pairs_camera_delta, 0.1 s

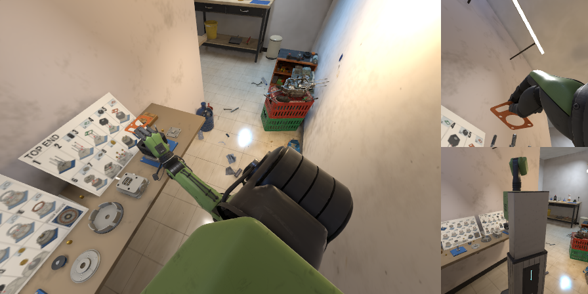R -336 -63 608, -75 -58 32, 9 -57 -82, 0, tips 15 40 124, 23 51 126, 8 51 125, -10 34 65. Base. Head -49 54. Camera 709, 0 -58 -81

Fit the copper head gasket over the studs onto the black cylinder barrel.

position x=-1 y=+8 z=+15 rotation rx=+2.1 ry=-1.1 rz=+1.1 thumb thumb_x=+3 thumb_y=+25 thumb_z=-12 index index_x=-3 index_y=-14 index_z=-6 middle middle_x=-3 middle_y=-11 middle_z=-6 ring ring_x=+0 ring_y=+0 ring_z=+0 | base forward=+0 left=+0 turn_left=+0.0 | head pan=+0.1 tilt=+0.0
